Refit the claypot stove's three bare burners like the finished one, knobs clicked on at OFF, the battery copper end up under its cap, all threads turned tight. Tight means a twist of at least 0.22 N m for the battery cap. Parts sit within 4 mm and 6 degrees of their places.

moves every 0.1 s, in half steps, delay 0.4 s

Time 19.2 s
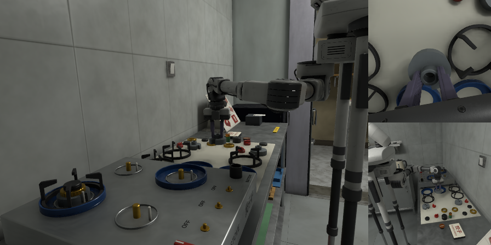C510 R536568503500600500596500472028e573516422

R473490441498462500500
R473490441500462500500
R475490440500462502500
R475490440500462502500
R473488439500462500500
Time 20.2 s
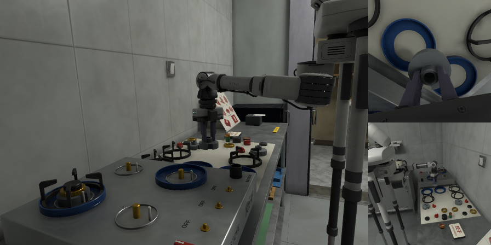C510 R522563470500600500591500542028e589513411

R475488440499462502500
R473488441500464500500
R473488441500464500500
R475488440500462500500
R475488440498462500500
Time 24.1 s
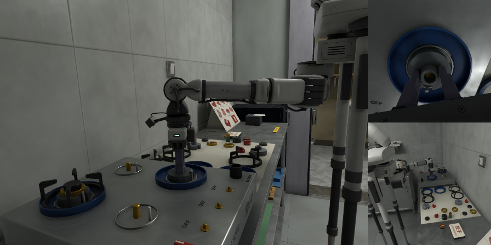C510 R495568411500600500510500600040e585514413

R501462506500500500529
R504438524500496500500
R506424550500492500500
R509438578500488500500
R510460599500486500500
R511482606500484500500e491496506
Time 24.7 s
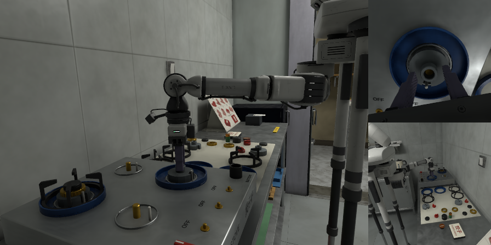C510 R495564412500600500510500600046e585512413

R512492608500482500500
R512502610502482500500
R512508610502482500500
R510512611502482500500
R510514611500484500500
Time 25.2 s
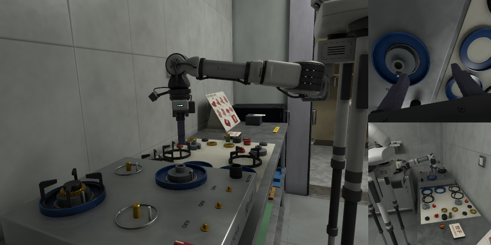C510 R497551433500600499499501600075e585505414

R512518610500484500500
R512520608502482500500
R512522608502482500500
R512522608502484500500
R512524608500484500500e454514548
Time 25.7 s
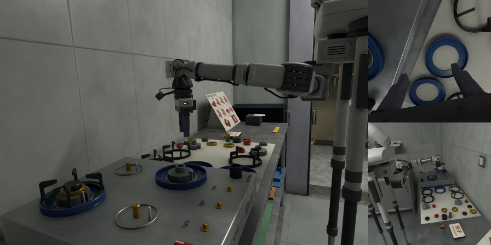C510 R500553466500600499481501598075e576505421

R510524609500484500500
R510526609502484500500
R512526608502482500500
R512526608500482500500
R511526606500484500500
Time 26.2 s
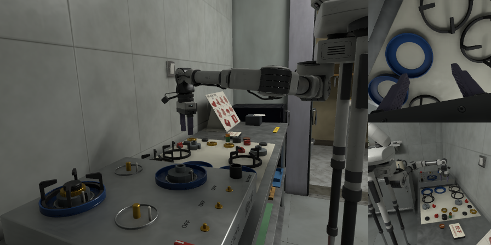C510 R503558492500600500467500594075e567507430

R511528606502484500500
R511528606502484501500
R510528609500484502500
R512530608500484500500
R512528608502482500500
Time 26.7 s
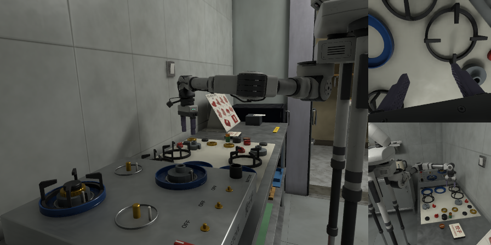C510 R505566522500600499452501588075e555509447

R511528606502482500500e481522591
R511528606500484500500e486520596
R512528608500484502500e491520599
R512526608500484502500e497516599
R512524608502484500500
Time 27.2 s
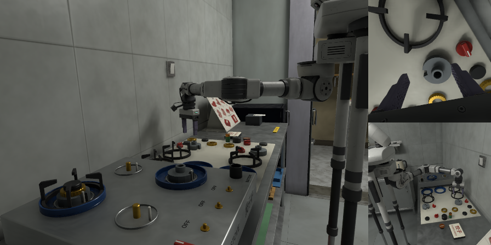C510 R508574551500600500439500579075e546513469

R511524606502484500500
R510520602500484502500
R509512580500488502500
R506504552502492501500
R502502524
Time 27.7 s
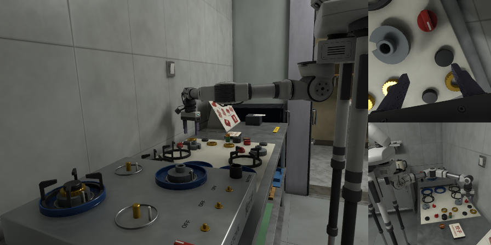C510 R511581580501600500427501569075e544518497

R500500508500498500500
hold
hold
R495520497
R493540496
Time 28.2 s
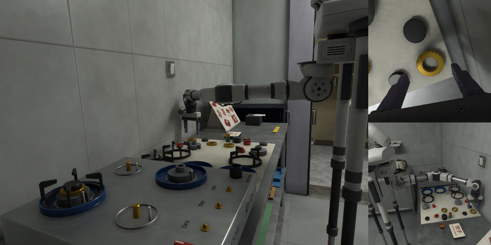C510 R512584598500600500421500561075e548519515

R497548497
R500540500500500500460
R500524500500500500460
R500512500500500500460
R500504500500500500460
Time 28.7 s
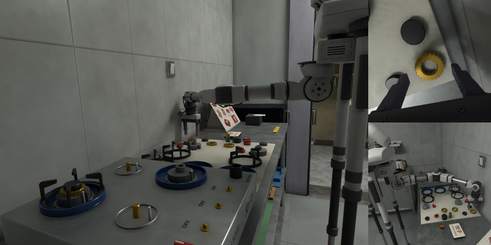C510 R512588598500600500421500561075e548521516

R500502500500500500490
R500502500500500500490
R500502500500500500490
hold
hold
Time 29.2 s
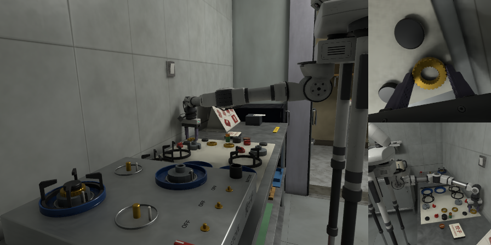C510 R512594598500600500421500561057e549524517

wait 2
R500484498
R499460494
R496430476
R495412456500502500500
R491416430500504500500
R491434412500506500500
R488452398500506500500
R488466392500506500500
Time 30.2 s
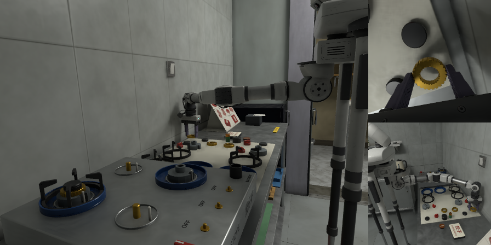C510 R512586596500600500421500561057e547520513

R488476390500506498500
R487482388500506498500
R485486388500506500500e512500398
R487488388498506500500
R487490386498506500500
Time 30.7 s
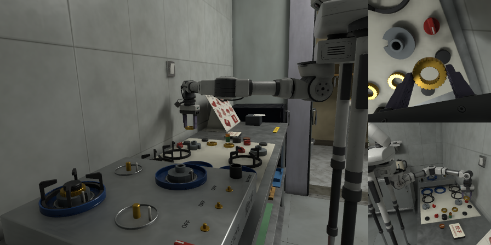C510 R509570572499600500423499564057e544511489

R487492386500506500500
R487492388500506498500
R487494388498508499500
R485494388498508500500
R487494388500506500500
